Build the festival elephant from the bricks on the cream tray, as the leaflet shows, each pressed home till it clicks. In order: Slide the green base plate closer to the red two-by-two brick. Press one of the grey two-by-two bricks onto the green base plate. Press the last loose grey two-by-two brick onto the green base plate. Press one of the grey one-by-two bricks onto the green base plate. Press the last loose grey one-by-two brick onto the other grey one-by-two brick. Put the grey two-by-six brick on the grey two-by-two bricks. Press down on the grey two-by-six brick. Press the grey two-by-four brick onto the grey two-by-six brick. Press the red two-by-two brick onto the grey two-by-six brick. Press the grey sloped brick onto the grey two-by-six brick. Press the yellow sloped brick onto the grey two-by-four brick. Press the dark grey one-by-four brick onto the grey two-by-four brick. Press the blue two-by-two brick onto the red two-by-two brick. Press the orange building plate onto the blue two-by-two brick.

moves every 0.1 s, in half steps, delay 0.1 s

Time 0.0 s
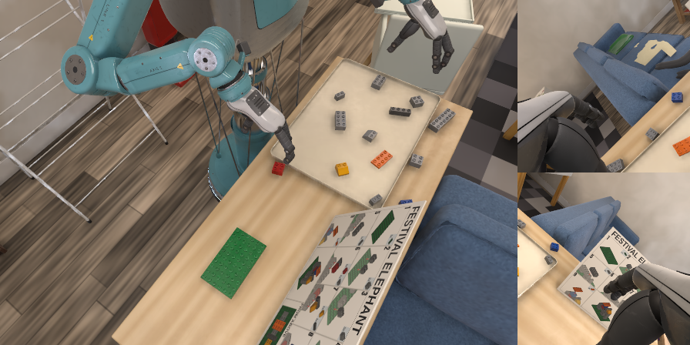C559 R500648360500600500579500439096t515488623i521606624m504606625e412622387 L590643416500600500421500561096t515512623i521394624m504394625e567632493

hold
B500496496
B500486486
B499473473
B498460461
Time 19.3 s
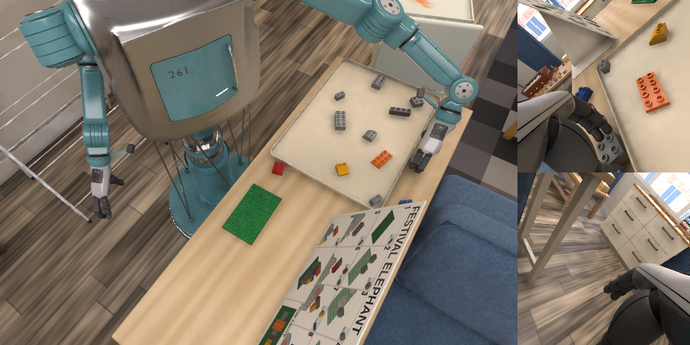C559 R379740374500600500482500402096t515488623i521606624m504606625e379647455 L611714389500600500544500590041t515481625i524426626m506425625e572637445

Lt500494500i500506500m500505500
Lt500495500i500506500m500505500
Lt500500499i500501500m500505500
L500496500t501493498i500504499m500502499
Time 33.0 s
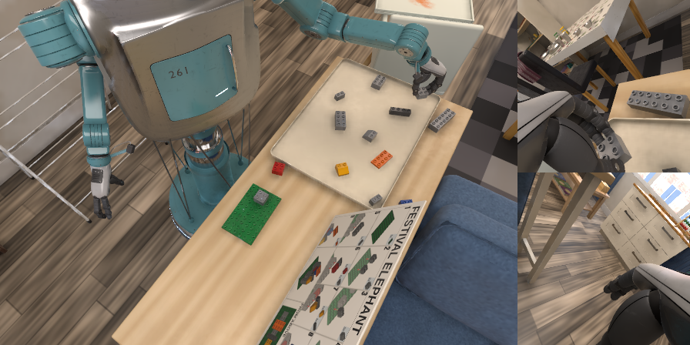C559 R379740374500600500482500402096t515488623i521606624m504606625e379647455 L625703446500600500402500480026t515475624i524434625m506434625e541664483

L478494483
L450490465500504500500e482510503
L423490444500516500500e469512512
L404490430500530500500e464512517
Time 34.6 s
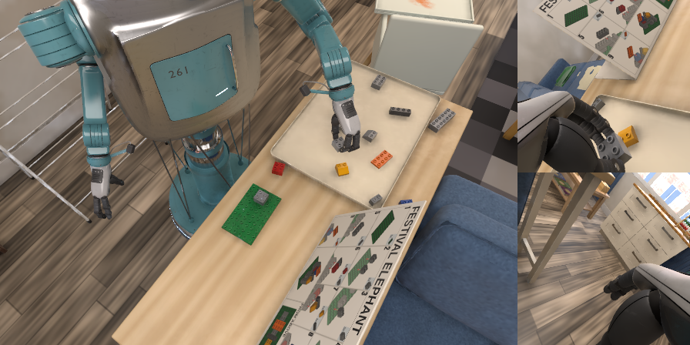C559 R379740374500600500482500402096t515488623i521606624m504606625e379647455 L550697392499600499459500591026t515475624i524434625m506434625e538665487

L394504421499570502500
L390504420499570502500
L390506420499566502500
L391506418499562504500
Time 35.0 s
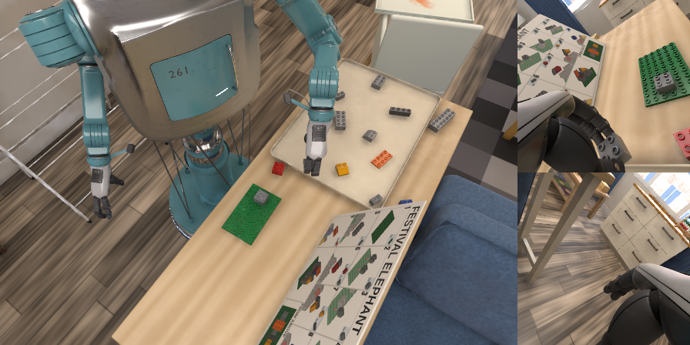C559 R379740374500600500482500402096t515488623i521606624m504606625e379647455 L527699375498600501509499600026t515475624i524434625m506434625e544668470

L391506418499556504500t502474492m500511496e475522386
L391506418499548502500
L390508420498538499500
L397510424498526501500
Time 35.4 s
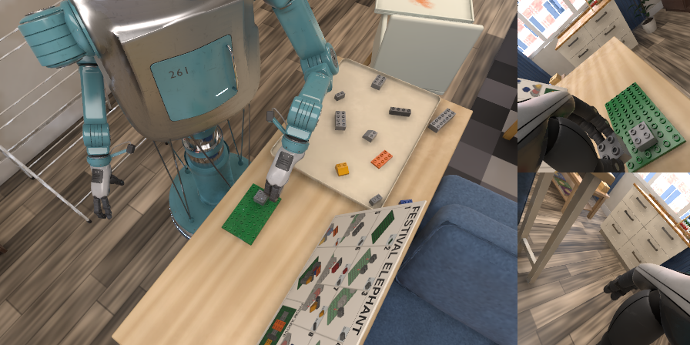C559 R379740374500600500482500402096t515488623i521606624m504606625e379647455 L503700358497600502546500589026t515475624i524434625m506434625e539672445

L419516441499514502500
L447522462
L474520482
L493512494
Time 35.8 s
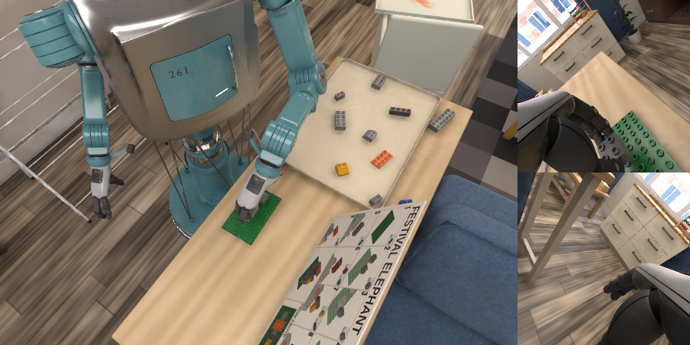C559 R379740374500600500482500402096t515488623i521606624m504606625e379647455 L488704347497600502554500584026t515475624i524434625m506434625e530673430

hold
L500502500
hold
hold
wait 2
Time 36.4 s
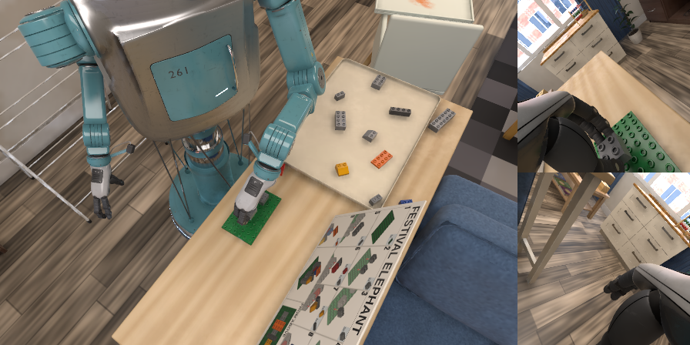C559 R379740374500600500482500402096t515488623i521606624m504606625e379647455 L488705346497600502553500585026t515475624i524434625m506434625e529673430

hold
L500510500498500499500
L498522501497498497500
L498526501
L498524499
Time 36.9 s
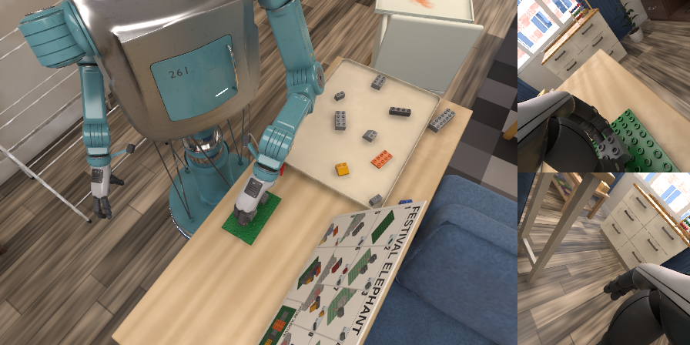C559 R379740374500600500482500402096t515488623i521606624m504606625e379647455 L487708346498600500553501585026t515475624i524434625m506434625e528674431

L501520498
L500516500
L500512500
L500514500
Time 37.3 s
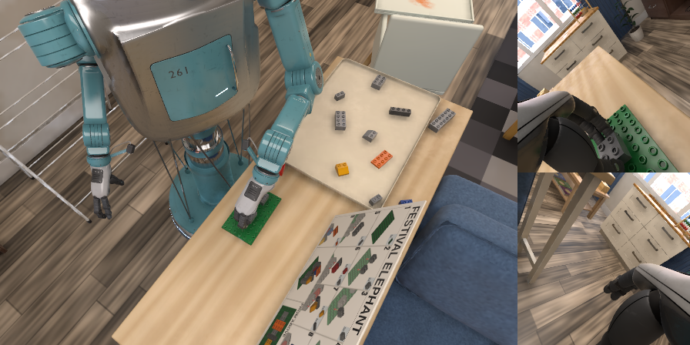C559 R379740374500600500482500402096t515488623i521606624m504606625e379647455 L487711346498600500553501585026t515475624i524435625m506434625e528674432

L500520500
L499524502
hold
hold
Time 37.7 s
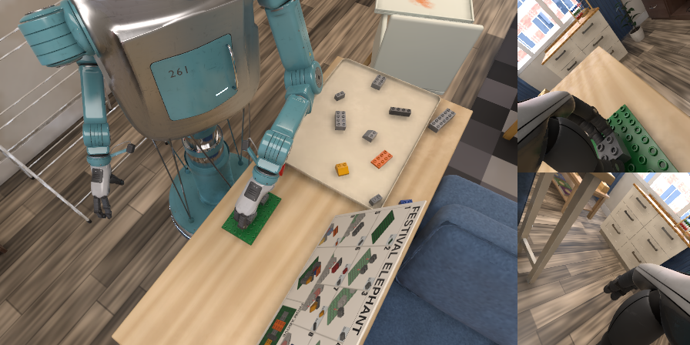C559 R379740375500600500482500402096t515488623i521606624m504606625e379647455 L487712346498600500553501585026t515475624i524435625m506434625e527674432

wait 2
L500508500t501486497i499506498m500506498
L498500499500500500500t500501500i500501500m500501500
Li500499500m500499500
L500500500t500501500i500498500m500498500
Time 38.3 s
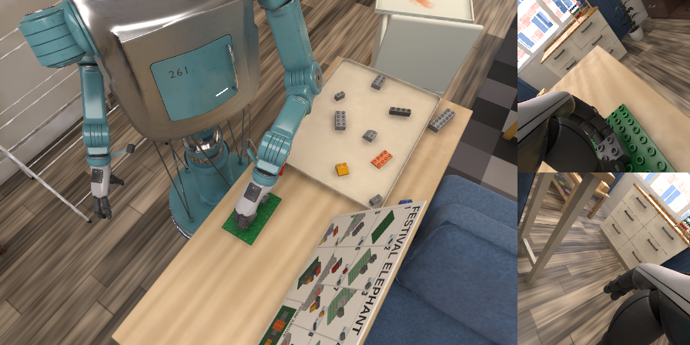C559 R379740374500600500482500402096t515488623i521606624m504606625e379647455 L487712346498600500553501585028t515477624i524435625m507435625e527675432

L500492500t500501500i500497500m500497500
L500484500t500502500i500497500m500497500
L500474500t500506500i500491500m500492500
L500464500t501505500
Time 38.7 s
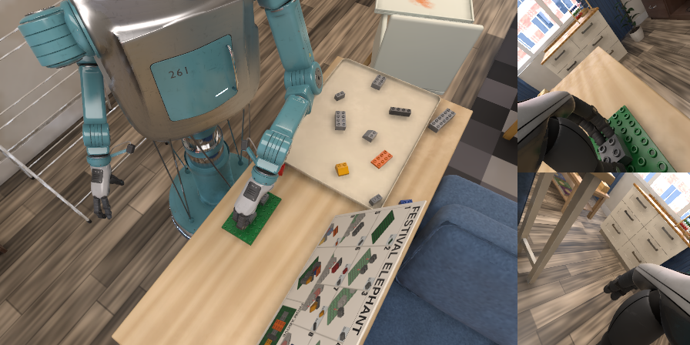C559 R379740374500600500482500402096t515488623i521606624m504606625e379647455 L487711346498600500553501585033t514479624i524432625m507431625e527675432

L500452500t501502500m500495500
L500448500
L500466500e514490487
hold
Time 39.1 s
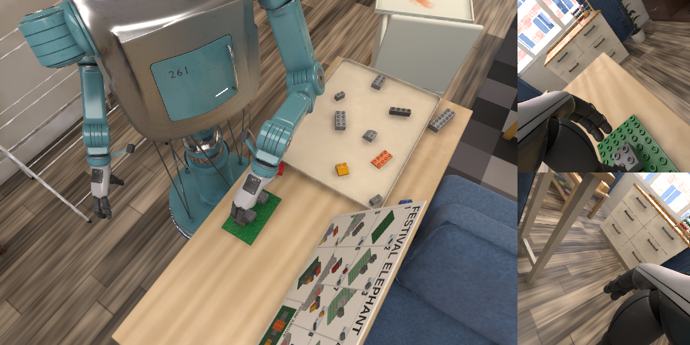C559 R379740374500600500482500402096t515488623i521606624m504606625e379647455 L487702346498600499553502585044t515483624i524424625m507424625e529673429

hold
hold
Lt500501500i500498500
Lt500507501i499491502m499509497
Lt500517501i496482501m498525480
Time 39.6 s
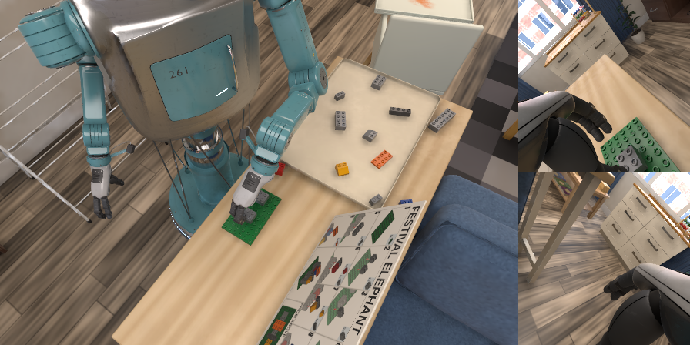C559 R379740374500600500482500402096t515488623i521606624m504606625e379647455 L487700346498600500553501585045t515484624i524422626m507425625e530672428

Lt500523500i493477499m499530460
Lt500521498i494483498m501518461
Lt500513497i495490497m501507476
Lm501501489
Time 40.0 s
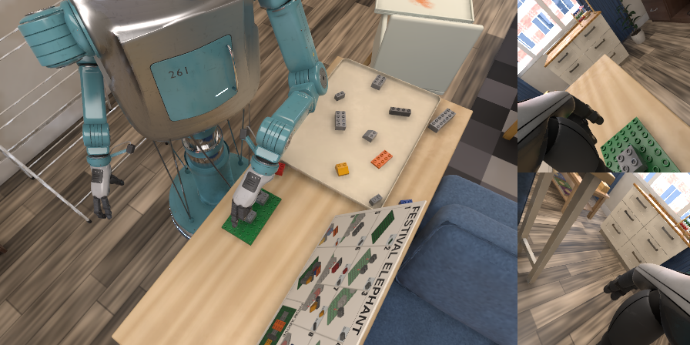C559 R379740374500600500482500402096t515488623i521606624m504606625e379647455 L487700346498600500553501585067t515508624i517398625m506455583e530672428

Lm500501494
Li500499500m500500496
L506492502t500491502i500509502
L520474510t500485502i500512502
